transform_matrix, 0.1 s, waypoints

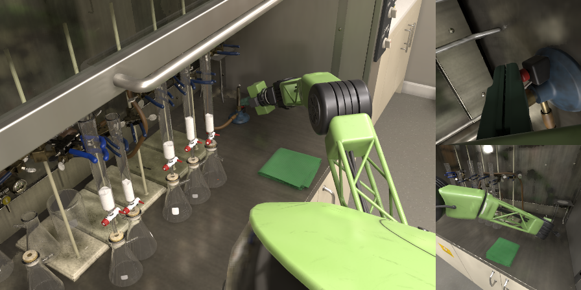R 1253 105 949, 69 54 -49, -38 -30 -87, 0. Base. Camera -178 390 1823, 80 -11 -59, -16 -99 -4
matrix: 0.619 -0.384 0.685 1.253 -0.785 -0.299 0.542 0.105 -0.003 -0.874 -0.487 0.949; gripper: 0.000
base: 0.000 0.000 0.000

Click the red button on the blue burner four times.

matrix: 0.620 -0.392 0.680 1.254 -0.785 -0.308 0.538 0.105 -0.001 -0.867 -0.498 0.953
